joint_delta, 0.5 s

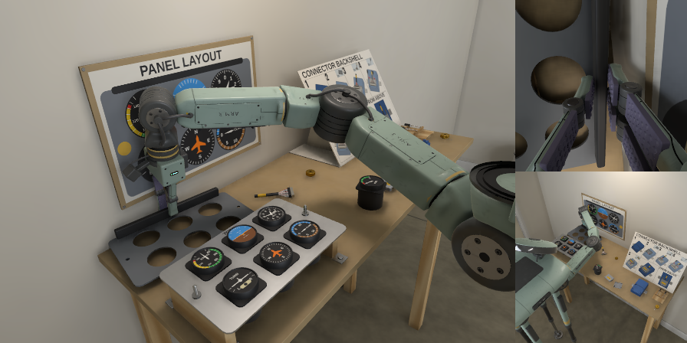R joints 17 111 -89 73 -81 91 -25, 829 210 46, 22 -4 -98, 97 -14 22, 13. Torso joints 565. Base. Camera 198 537 459, 64 -63 -45, -72 -68 -7

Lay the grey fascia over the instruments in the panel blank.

R492579559451566595473487 B500500500
